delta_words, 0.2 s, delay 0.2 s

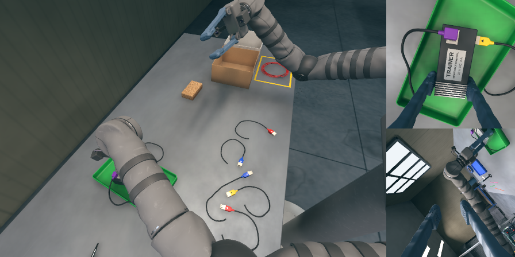R 43 255 499, -55 10 -83, 47 86 -21, 40. L -186 582 256, -4 100 3, 22 -2 97, 56. Camera 613, -2 78 63, 100 3 0

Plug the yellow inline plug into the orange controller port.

R right 0 L right 2 down 9 near 1 tipaway 1 tipleft 1 close 9
